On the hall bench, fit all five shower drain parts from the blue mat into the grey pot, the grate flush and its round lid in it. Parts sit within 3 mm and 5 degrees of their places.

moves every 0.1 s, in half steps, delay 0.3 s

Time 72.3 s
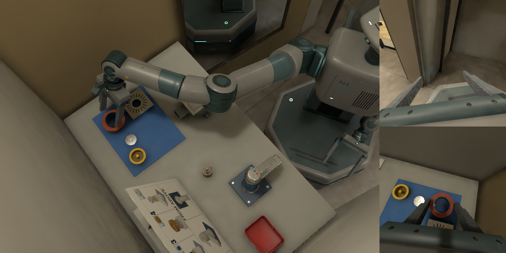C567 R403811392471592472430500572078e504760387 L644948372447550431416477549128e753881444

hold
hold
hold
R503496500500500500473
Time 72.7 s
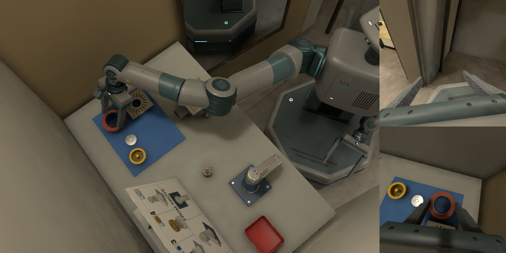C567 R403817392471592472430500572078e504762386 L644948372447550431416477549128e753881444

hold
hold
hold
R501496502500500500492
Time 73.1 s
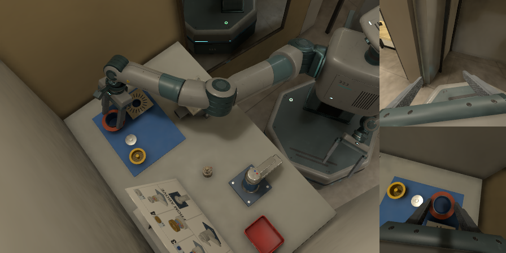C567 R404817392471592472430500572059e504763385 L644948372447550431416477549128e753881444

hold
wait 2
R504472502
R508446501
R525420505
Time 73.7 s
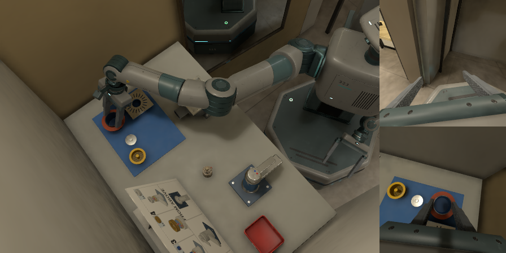C567 R403817392471592472430500572058e504763386 L644948372447550431416477549128e753881444

R549408511
R579418519500498500500
R607434525500496500500
R630450529500494500500
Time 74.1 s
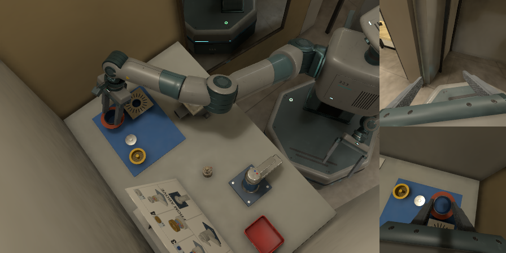C567 R405809392471592472430500572058e505760387 L644948372447550431416477549128e753881444

R641460530502494499500
R646464534500492497500
R649466534
R650466535500492497500
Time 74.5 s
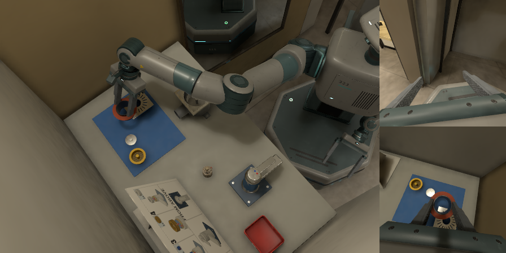C567 R421799396471591471429499570058e515750382 L644948372447550431416477548128e753881444

R650468535e601452474
R650466535502492499500
R649468534
R646470534502492499500
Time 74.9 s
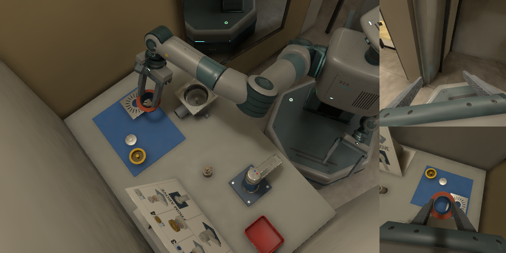C567 R444794401472591470426500568058e531743375 L644948372447550431416477548128e753881444

R639480532502494496500
R617504527502494496500
R593530523
R564556517
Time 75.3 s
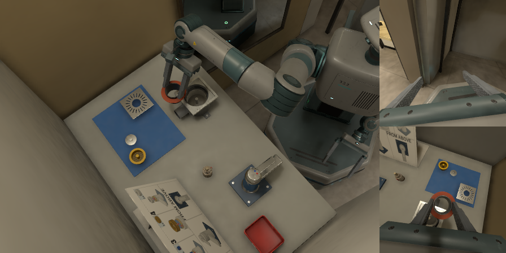C567 R467789406472591469424499565058e548735372 L644948372447550431416477548128e753881444

R542568512
R524568506
R511560504
R504544502
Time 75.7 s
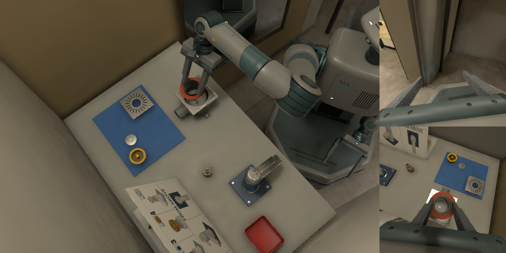C567 R481794409474591469423500564058e558734370 L644948372447550431416477548128e753881444

R503528503
hold
hold
hold
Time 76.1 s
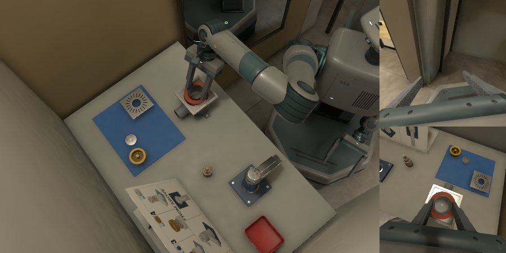C567 R483803409475592469423500564058e557737367 L644948372447550431416477548128e753881444

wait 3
R498500501
R498502501
R498506501
R501510502
R501512502
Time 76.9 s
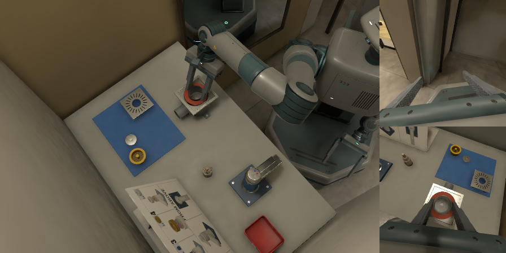C567 R483804410475592469423500564058e556737367 L644948372447550431416477549128e753881444

R503512503
R501512502
R501512502
R501512502
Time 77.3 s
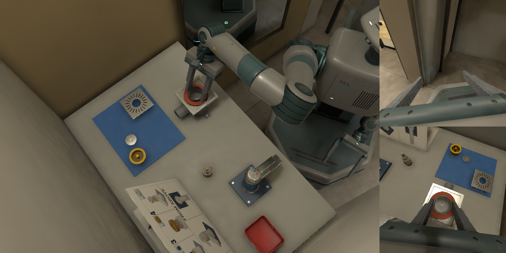C567 R483806410475592469423500564058e555738366 L644948372447550431416477548128e753881444

R501510502
R501510502
R501512502
R501512502
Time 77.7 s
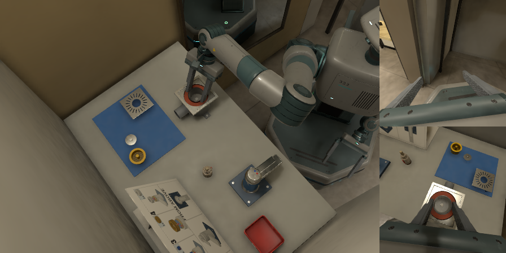C567 R483808410475592469423500564058e555739366 L644948372447550431416477548128e753881444

R501512502
R503512503
R503510503
R501498502
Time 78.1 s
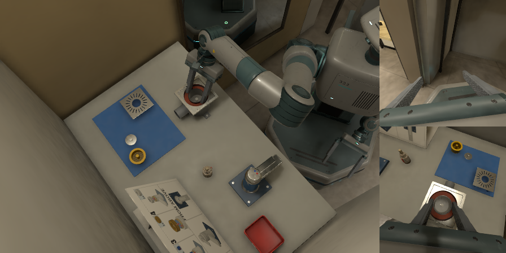C567 R483810409475592469423500564058e554740366 L644948372447550431416477548128e753881444

hold
hold
hold
hold
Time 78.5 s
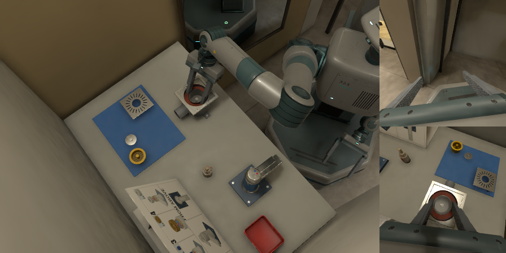C567 R483811409474591469423499563058e554740365 L644948372447550431416477549128e753881444

hold
R500498503500498500510
R500498503500498500504
R501498502
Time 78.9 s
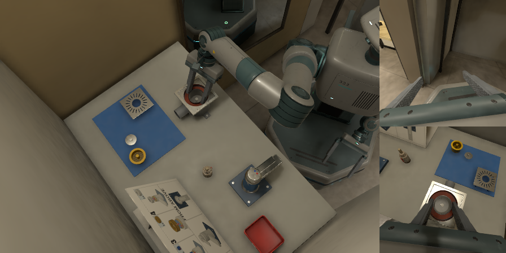C567 R483811409475592469423500564058e554740365 L644948372447550431416477548128e753881444

hold
hold
hold
R503476503
R500452500
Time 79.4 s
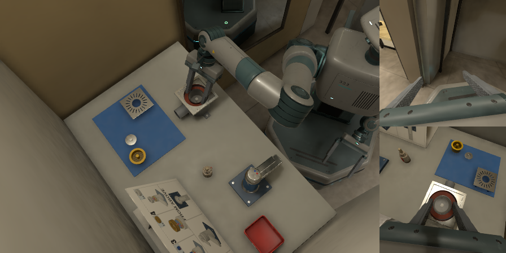C567 R483811410475592469422500563062e554740366 L644948372447550431416477548128e753881444

R491428492
R475420477498500501491
R451442455498498501500
R429472432498496501494
R412500415498494501500
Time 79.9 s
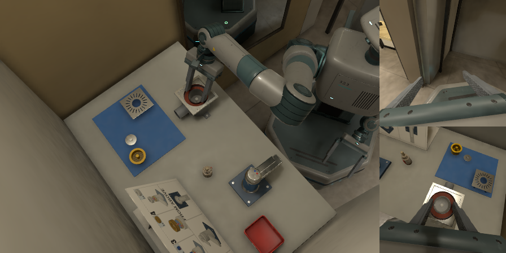C567 R483805409475592469422500563062e555738367 L644948372447550431416477549128e753881444

R403514407498494501493
R400520404497494503500
R400522404497494503494
R400522404497494503500
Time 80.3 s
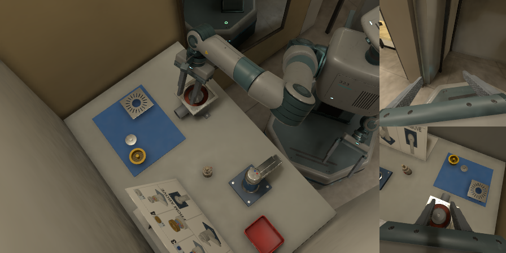C567 R473798400475592469421500562047e554740366 L644948372447550431416477549128e753881444

R399522402497494503493
R399522402497494503500
R399520402495494504490
R404524405
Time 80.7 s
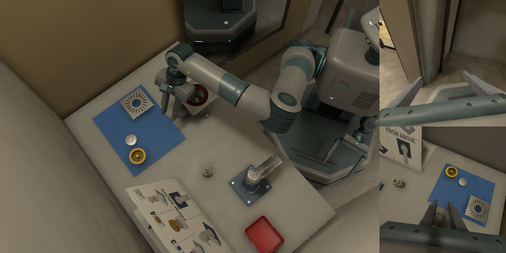C567 R457802385476592468419500559034e546747364 L644948372447550431416477549128e753881444

R410524411495496504500
R421532422497496503500
R433534436497496503500
R451538455
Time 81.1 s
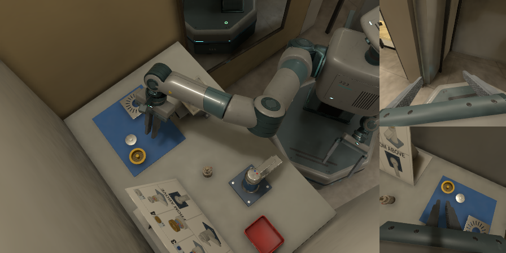C567 R441805370477591466417500556017e536754364 L644948372447550431416477549128e753881444

R470536470
R486528486
R495518494
R499508498
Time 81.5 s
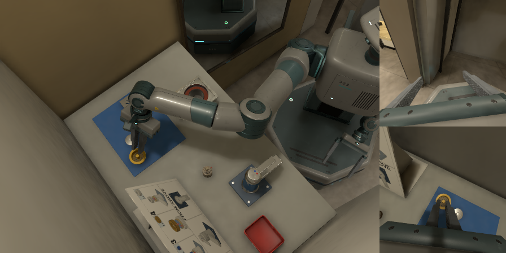C567 R430811358478591465416500555017e528760365 L644948372447550431416477549128e753881444

R500502500498500501500
hold
R501498502
hold
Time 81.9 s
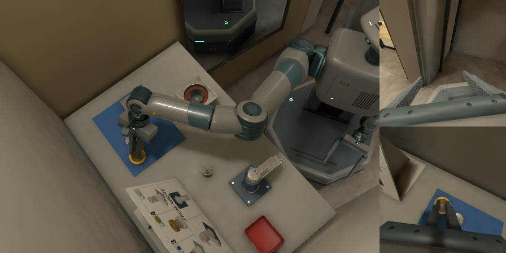C567 R428815356477591465416500555017e526762365 L644948372447550431416477549128e753881444

hold
R501512502
R500526500
R500536500
R500534500
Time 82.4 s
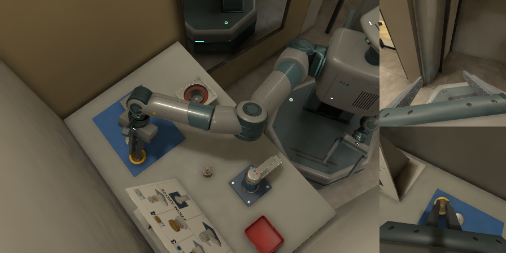C567 R428815356477590464416500554017e526763365 L644948372447550431416477549128e753881444

R501524502
hold
R503506500
hold
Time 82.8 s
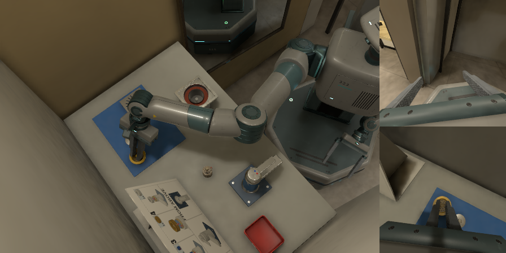C567 R427821356477590464416500554017e526765363 L644948372447550431416477548128e753881444

hold
R501498502500500500490
hold
hold
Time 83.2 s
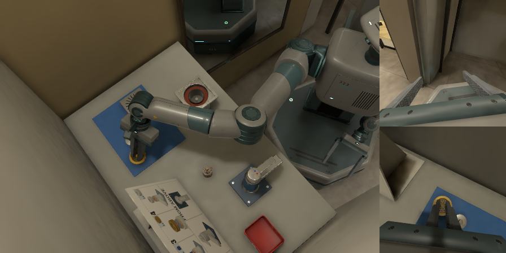C567 R428822356477590464416500554017e526766363 L644948372447550431416477549128e753881444

hold
R501496502500500500496
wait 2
R503476503
R503452503
R507422505
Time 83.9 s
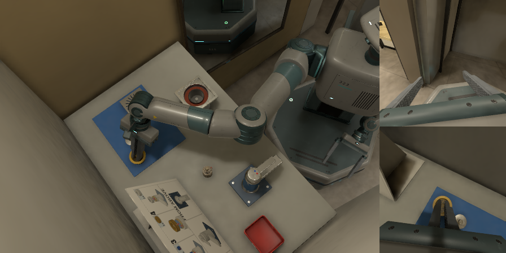C567 R427822356477590464416500554010e526766363 L644948372447550431416477549128e753881444

R513402510
R524396522e517440523
R537400534e527438519
R554416551e542440512
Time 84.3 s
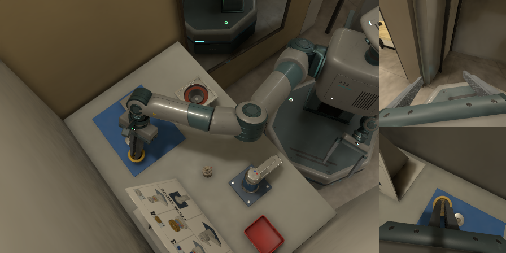C567 R428815356477590464416500555010e526763364 L644948372447550431416477549128e753881444

R570434567500502500500
R583456579500506500500
R595474590502508499500
R601486595502508499500
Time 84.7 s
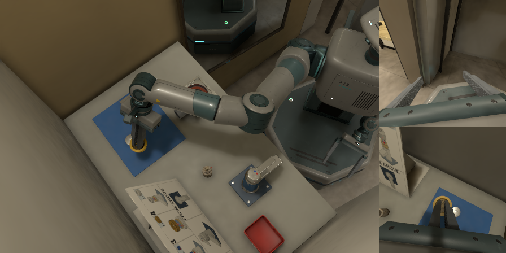C567 R433800362476590464416500555010e530754367 L644948372447550431416477549128e753881444

R604492598
R604494598502506499500
R605494600
R604494598500506497500
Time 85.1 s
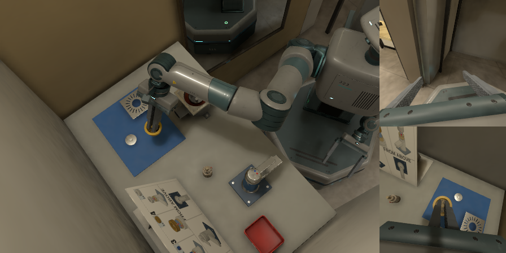C567 R448796376474590465418499558010e540747366 L644948372447550431416477548128e753881444

R604496598
R600500594502506496500
R593506589
R580514576502504499500
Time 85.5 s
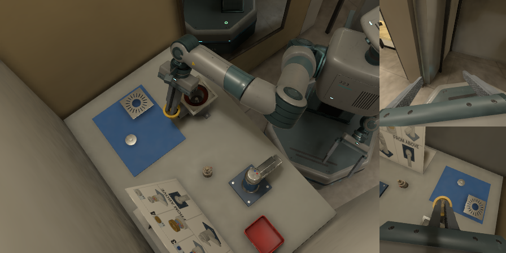C567 R464795391473590465420500560010e550742366 L644948372447550431416477548128e753881444

R564524564502504499500
R546530545
R530532530
R517526517e500500500
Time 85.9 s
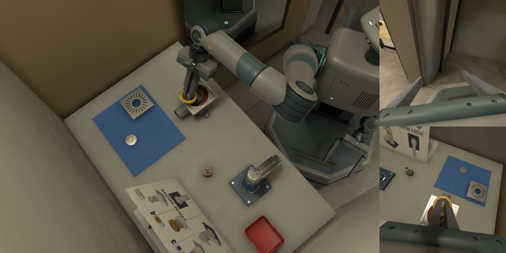C567 R479797406473590466422500562010e556736368 L644948372447550431416477548128e753881444

R508518509
R502510506
hold
hold
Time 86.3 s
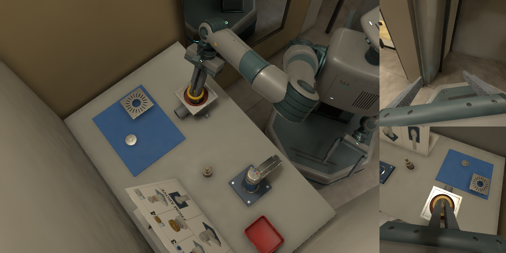C567 R483801409473590467422500563010e557736368 L644948372447550431416477548128e753881444

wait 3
R501502502
R501504502
R501510502
R501512502
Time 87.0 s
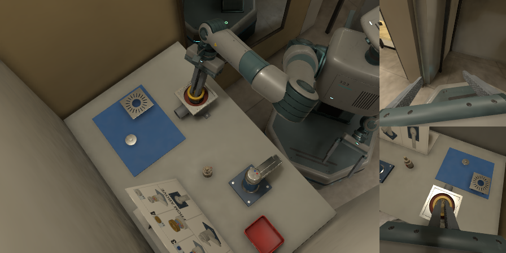C567 R483802409473590467422500563010e556736368 L644948372447550431416477549128e753881444

R501514502
R501512502
R501512502
R501512502
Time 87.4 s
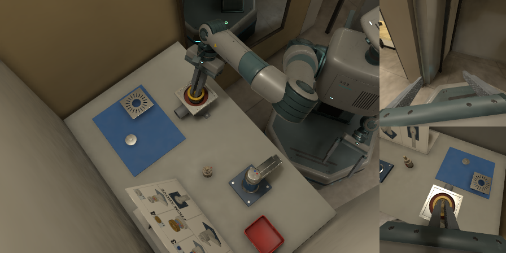C567 R483804409473590467422500563010e556737368 L644948372447550431416477549128e753881444

R501514502
R500514503
R500514503
R501514502
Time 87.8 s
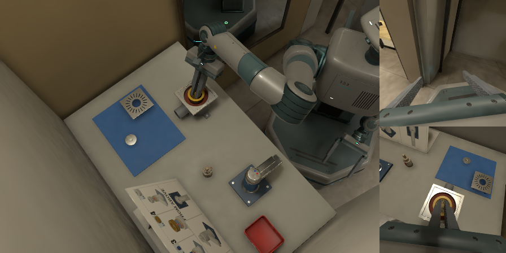C567 R483806409473590467422500563010e555738367 L644948372447550431416477548128e753881444

R501514502
R501514502
R501512502
R501510502
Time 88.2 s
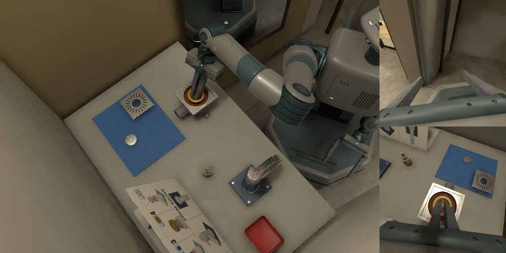C567 R483808409473590467422500563010e554739367 L644948372447550431416477548128e753881444

R501498502
hold
hold
hold
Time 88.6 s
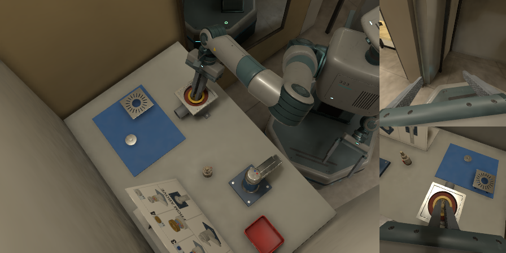C567 R483810409473590466422500563010e554739366 L644948372447550431416477549128e753881444

hold
hold
R501498502500500500510
R501498502500500500506
hold
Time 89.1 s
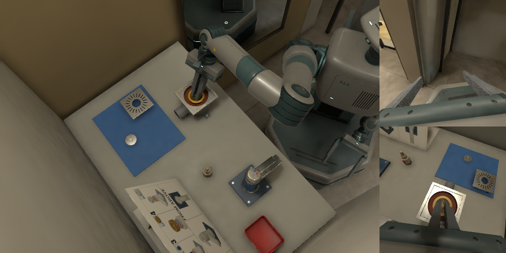C567 R483810409473590467422500563010e554739366 L644948372447550431416477548128e753881444

hold
hold
hold
R501476502
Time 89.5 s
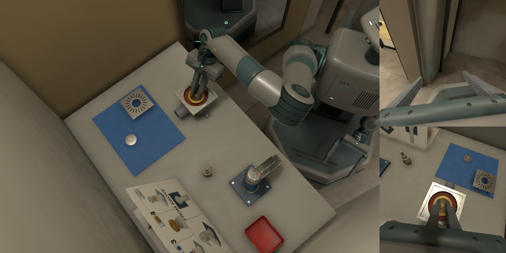C567 R483810409473590467422500563016e554739366 L644948372447550431416477548128e753881444

R498452501
R481430503
R459424504500502500526
R423446505500508500500
R392474505500514500537
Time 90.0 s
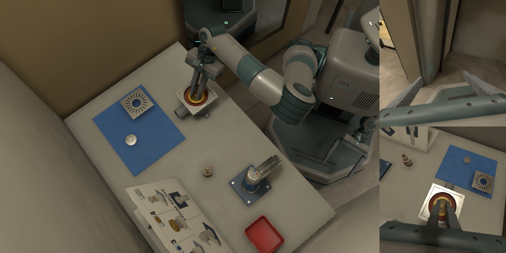C567 R483806409473590467422500563016e555738367 L644948372447550431416477549128e753881444

R370498508500518500500
R359510507500518500518
R356514506500518500500
R356514506501516502522
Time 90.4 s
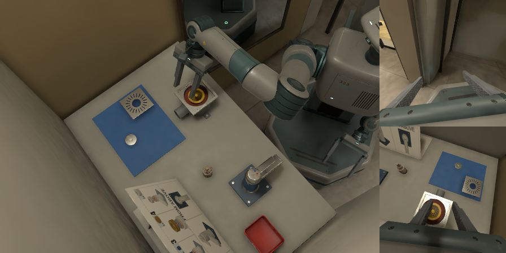C567 R471798410472591468425500566061e550737370 L644948372447550431416477549128e753881444

R359516507501516502500
R363518506500518503512
R379528505500516503500
R397542506500514503500
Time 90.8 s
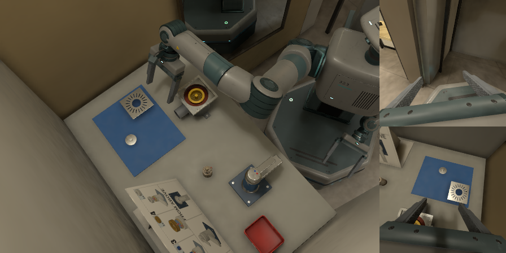C567 R448800410471591472432501573101e534742374 L644948372447550431416477549128e753881444

R423554505
R444562502
R464560501
R481552503
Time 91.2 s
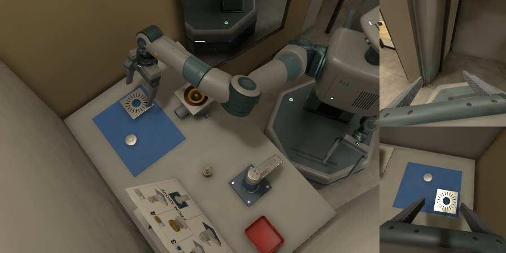C567 R429805411469592475438500578114e520748379 L644948372447550431416477549128e753881444

R491538502498502501500
R498524501
hold
hold
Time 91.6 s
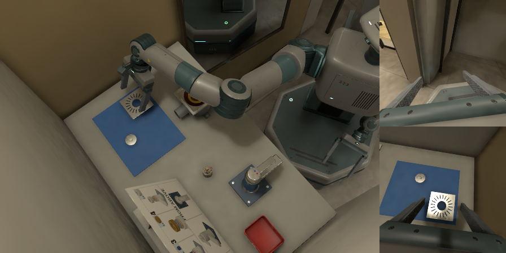C567 R423815411468591475439500579114e514755380 L644948372447550431416477549128e753881444

hold
hold
R502512499
R503526497501500502500
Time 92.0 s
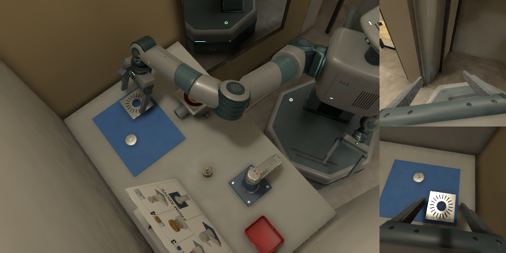C567 R422817411468591475440500580114e513756379 L644948372447550431416477549128e753881444

R503534497
R502532499
R503522500
R501514502
R503506500
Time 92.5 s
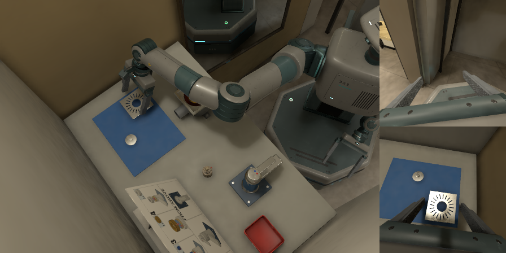C567 R422820411467591475440500580114e513758378 L644948372447550431416477549128e753881444

hold
hold
R501496502500500500477
hold
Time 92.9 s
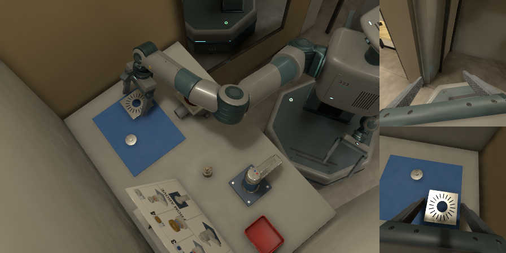C567 R422824411467591476440500580114e513760377 L644948372447550431416477549128e753881444

hold
hold
R503496500498500501491
hold
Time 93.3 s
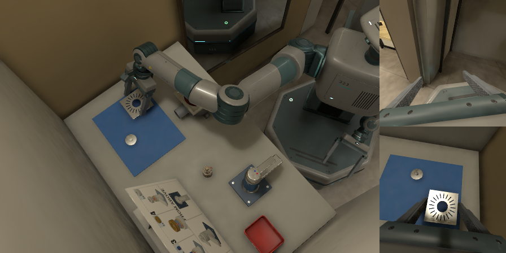C567 R422824411467591476440500580099e513760377 L644948372447550431416477549128e753881444

hold
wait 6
R503474500
R506450500
R511420501500500500500
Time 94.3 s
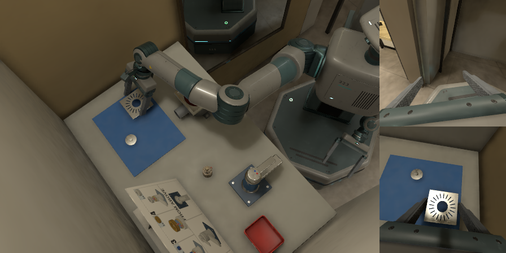C567 R422824411467591475439500580099e513760377 L644948372447550431416477549128e753881444

R521402500
R540398501
R560406499
R587426497
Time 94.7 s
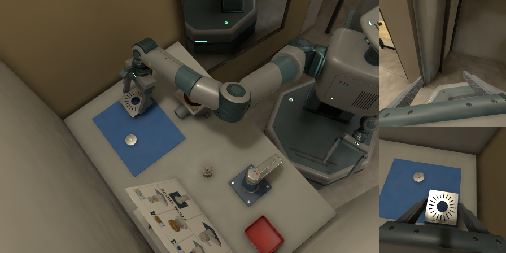C567 R423817411467591475439500580099e514757378 L644948372447550431416477549128e753881444

R608446498
R625464496
R635474499e597470457
R639482498e603474458
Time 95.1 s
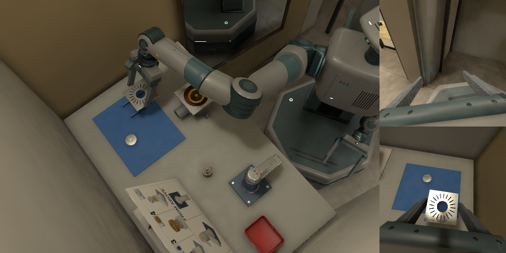C567 R432803410467591475440500580099e521749377 L644948372447550431416477548128e753881444

R641484496e605476461
R641488496
R634492497
R621500497
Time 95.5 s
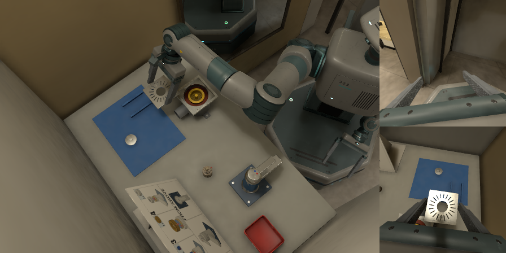C567 R453799410466591475440499580099e536744371 L644948372447550431416477548128e753881444

R602508497
R578518499
R554522502
R531522503
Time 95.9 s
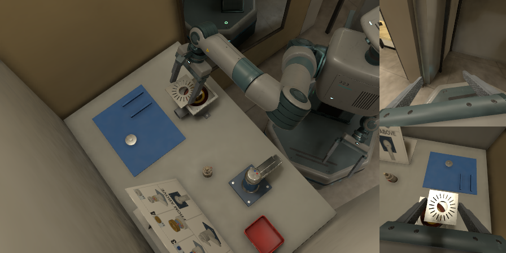C567 R473799409466591475440499580099e552742365 L644948372447550431416477548128e753881444

R517516501
hold
hold
R501500502
